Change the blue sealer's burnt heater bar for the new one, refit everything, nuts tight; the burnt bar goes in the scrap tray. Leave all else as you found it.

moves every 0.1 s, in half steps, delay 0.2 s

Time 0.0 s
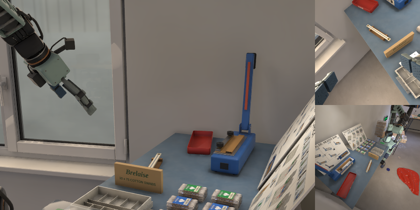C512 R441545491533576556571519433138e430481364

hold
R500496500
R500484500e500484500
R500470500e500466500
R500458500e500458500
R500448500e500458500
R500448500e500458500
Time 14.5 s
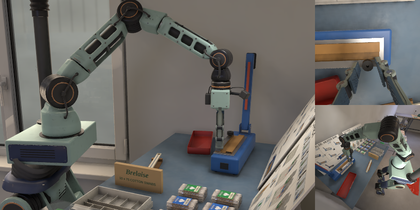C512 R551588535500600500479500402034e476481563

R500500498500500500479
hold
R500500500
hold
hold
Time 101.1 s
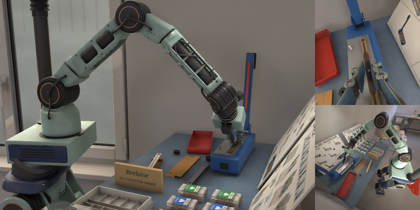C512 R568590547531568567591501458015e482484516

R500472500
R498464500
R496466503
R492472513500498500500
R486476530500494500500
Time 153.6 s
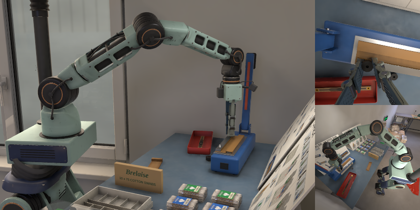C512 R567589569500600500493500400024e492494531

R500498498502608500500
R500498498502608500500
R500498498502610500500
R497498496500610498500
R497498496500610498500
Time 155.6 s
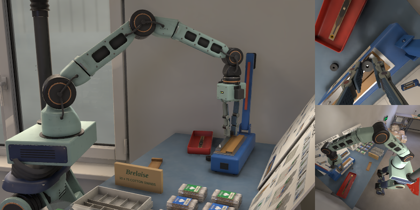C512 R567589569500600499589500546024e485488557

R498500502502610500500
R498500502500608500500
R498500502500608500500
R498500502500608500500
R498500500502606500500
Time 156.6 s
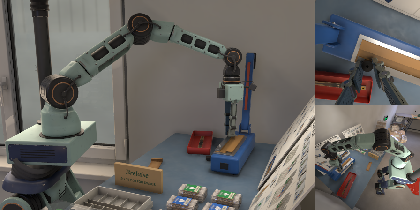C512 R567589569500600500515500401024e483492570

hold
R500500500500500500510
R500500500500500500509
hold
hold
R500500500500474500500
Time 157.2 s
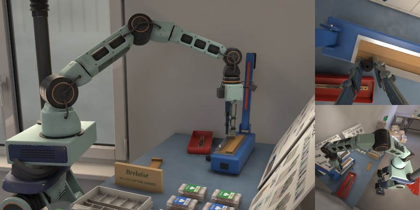C512 R567588569500600500513500401030e483492570

R500500500500430500500
R500500500500402500500
R500500498500394500500
R500500500498390500500
R500500500498392500500
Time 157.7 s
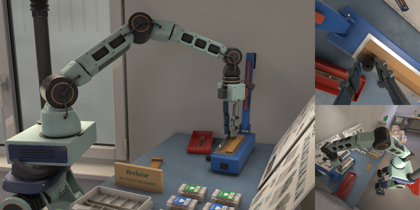C512 R567589569500600500554500416033e483491567

R500500502500390500500
R500500500500392500500
R500500498500390500500
R500500500500390500500
R500500500498392500500
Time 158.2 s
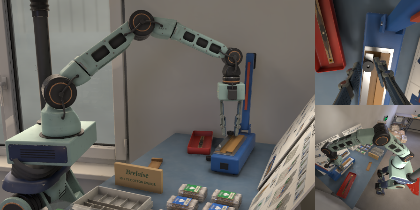C512 R567589569500600500600500504033e484489560

R500502500498390500500
R500500500500390500500
R500500498500390500500
R500502500498392500500
R500500500498394500500
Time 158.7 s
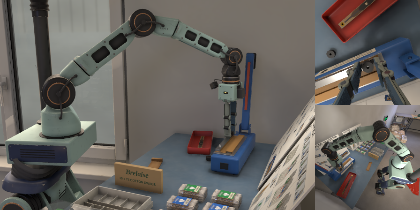C512 R567588569500600500546500589033e485487553

R500500500500390500500
R500500498500390500500
R500500500498390500500
R500502500498392500500
R500502500498392500500
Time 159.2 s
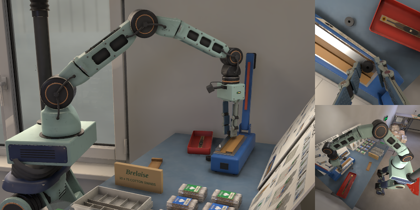C512 R567588569501600500446500584033e487487546

R500500500498392502500
R500500500500392502500
R500500500500390500500
R500500500500392500500
R500502500498392500500
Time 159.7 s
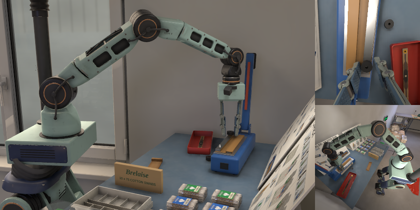C512 R567589569500600500400500496033e489489540

R500502498498390500500
R500502500500392500500
R500502500500392500500
R500502500500390500500
R500502500498400500500
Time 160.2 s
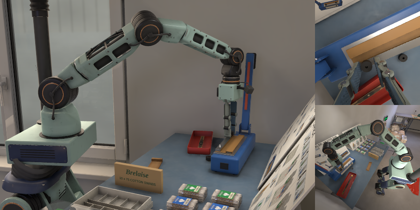C512 R567589569500600500452500412033e491492533

R502502500500418500500
R500502500500444500480
R500502500500472500500
R500502502500490500500
hold
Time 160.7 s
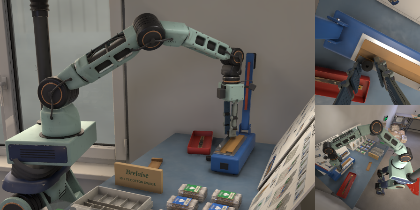C512 R567589569500600500532500405033e492494529

R500500500500500500500
hold
hold
hold
hold
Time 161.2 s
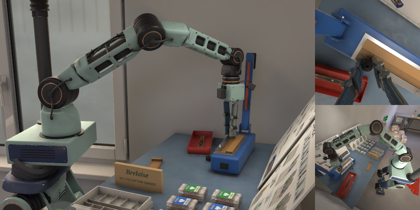C512 R567589569500600500537500407023e492495528

R500500500500546500500
R500500500500592500500
R500500500500608500500
R500500498502608500500
R500500498502608500500
R500500498502610500500
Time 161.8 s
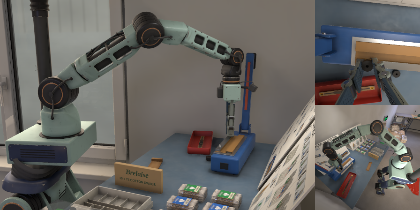C512 R567589570500600500482500402023e491493532

R500500498502612500500
R499500496500610500500
R497500496500610500500
R497500496500610498500
R497500496500608500500
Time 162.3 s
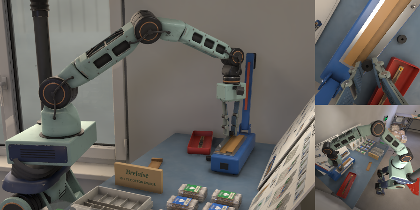C512 R567589570499600500406500465023e490490538

R496500497500610500500
R496500497500610500500
R496500497500610500500
R494500497500610500500
R494500497500608502500
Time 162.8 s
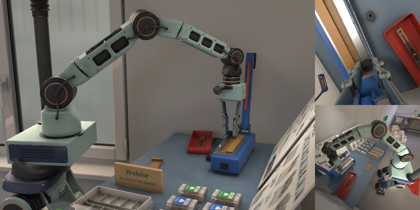C512 R567589570501600501423500563023e488488545

R494500497500610502500
R494500499502608502500
R494500499502608502500
R494500499502610502500
R494500501502612500500
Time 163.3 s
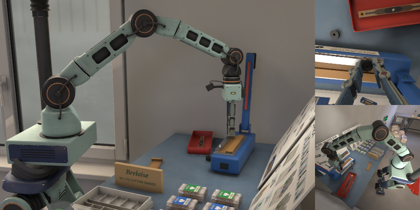C512 R568589569501600500516500599023e486488552

R494500501502610500500
R494500501502608500500
R494502501502610500500
R496502503502608500500
R496502503502610500500
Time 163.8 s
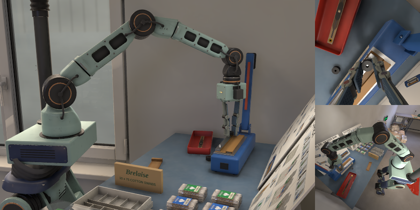C512 R567589569500600499594500535023e485488559

R496502503502610500500
R498502502500608500500
R498502502500608500500
R498502500502606500500
R498502500502596500500
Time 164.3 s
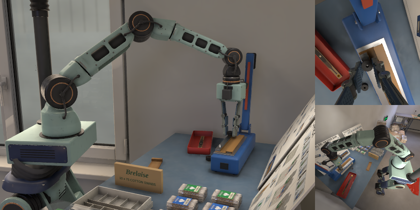C512 R567589569500600500578500437023e483490565

R500502500500580502500
R498502500500548502500
hold
hold
R498502500500502500511
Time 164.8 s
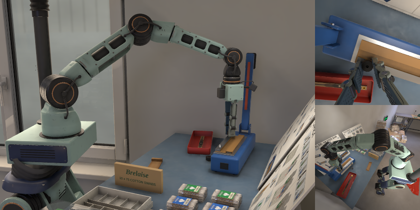C512 R567589569500600500514500401024e483492570

hold
R500502498
hold
R502500498
R500484498
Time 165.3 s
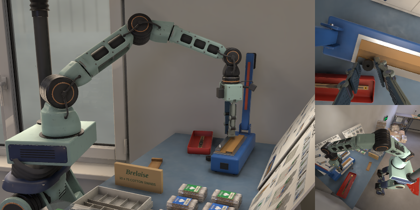C512 R567588569500600500513500401035e483492570

R500466498500496500507
R495462495500480500500
R489470489500460500500
R480484485500436500500
R475494481498416500500
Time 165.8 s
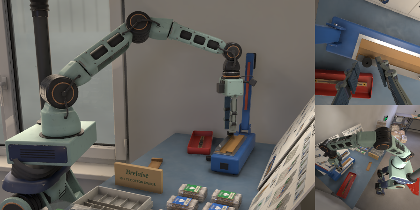C512 R566583569500600500519500402042e481490569

R473498477498406500500
R471498476500400500500
R469500476500398500500
R469500476498396500500
R471500478498398502500
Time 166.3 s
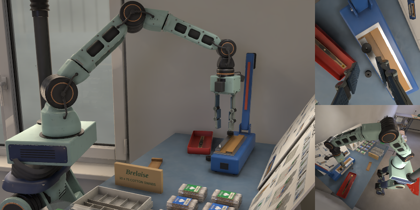C512 R560581563500600500582500443042e476481562

R471500478498400502500
R471502476500398500500
R469506476500396500500
R471516476498402500500
R473530479498410500500
